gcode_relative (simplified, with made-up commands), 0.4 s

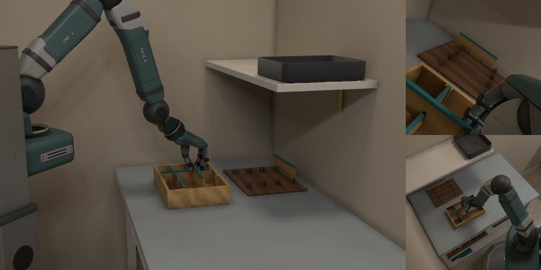R 485 -259 882, 16 8 -98, 69 -72 5, 0, tips 15 40 125, 24 55 126, 7 55 126. Base. Camera -907 -1031 1350, 86 46 -22, 47 -88 0

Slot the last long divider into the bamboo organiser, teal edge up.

G91 G1 X0.1 Y0.2 Z-22.5
